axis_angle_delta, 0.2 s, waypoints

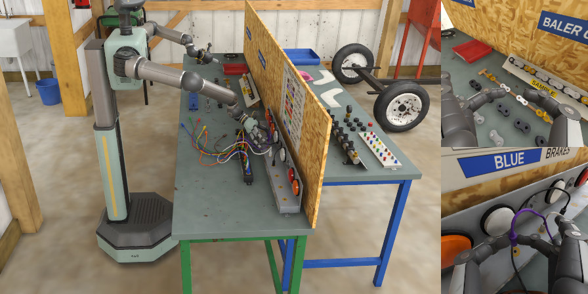R 780 -338 91, 73 -53 -43, -57 -82 4, 7, tips 0 -15 130, 23 76 146, 0 10 132, -23 77 146. L 562 516 227, 73 50 -47, 57 -82 1, 25, tips 0 23 129, 23 -102 129, 0 -20 131, -23 -103 129. Base. Camera 429 -2123 1057, 5 87 -49, 100 -5 0

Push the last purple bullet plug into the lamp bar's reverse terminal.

right position: 0.0 0.0 -0.2; rotation: 0.89 -0.29 0.36 0.3; gripper: 0.0; thumb: 0.0 1.3 -0.8; index: 0.0 0.0 0.0; middle: 0.0 -2.2 -1.5; ring: 0.0 0.0 0.0
left position: 0.0 0.0 0.0; gripper: 2.6; thumb: 0.0 0.0 0.0; index: 0.0 0.0 0.0; middle: 0.0 0.0 0.0; ring: 0.0 0.0 0.0
base: 0.0 0.0 0.0
